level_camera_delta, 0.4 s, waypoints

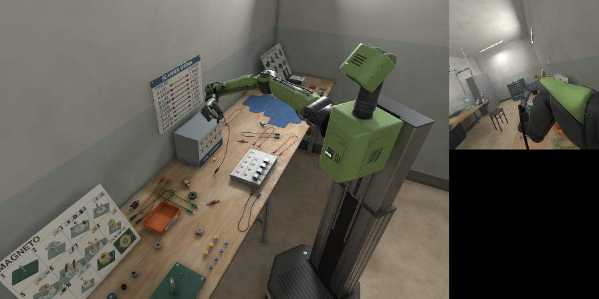R -38 687 1118, 50 44 -74, -69 -31 -65, 0, tips 16 35 106, 25 55 109, 6 45 63, -10 43 55. Base. Camera 1059, -1 61 79, 100 1 0

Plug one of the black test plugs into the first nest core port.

R557585495514483487501t504520487i498481486m500500500r500500500 B500500500
